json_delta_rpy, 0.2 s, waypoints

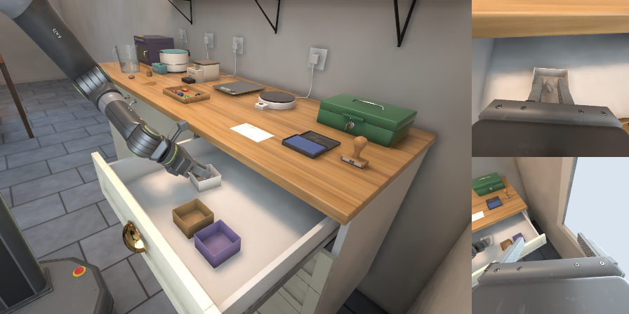R 621 127 448, 43 69 -58, 86 -50 5, 110. L 296 579 44, 15 74 -65, 98 -20 0, 28. Camera 825 226 465, -64 58 -50, 65 75 4

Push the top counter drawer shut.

{"right": {"position": {"x": -0.2, "y": -0.1, "z": 0.0}}, "left": {"position": {"x": -1.4, "y": -10.7, "z": 27.0}, "rotation": {"roll": 0.1, "pitch": 0.0, "yaw": -0.1}}}
